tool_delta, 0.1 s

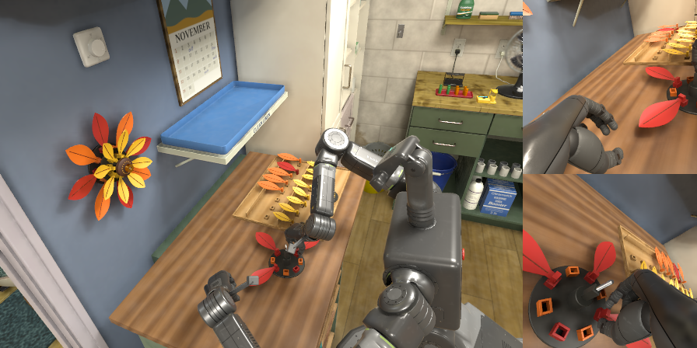R 66 887 801, 7 99 9, -63 -3 78, 7, tips 15 31 125, 16 63 126, 7 44 65, -10 42 59, -22 41 53. L -138 857 620, 23 93 30, 45 17 -88, 26, tips 15 -26 124, 24 -68 126, 6 -67 125, -10 -40 66, -21 -39 60. Base. Camera 920, -4 57 82, 100 6 0

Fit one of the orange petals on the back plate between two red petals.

R500500500500500500501t500500500i500500500m500500505r500499504l501499504 L500500500500500500501t500500500i500500500m500500500r500500500l500500500 B500500500
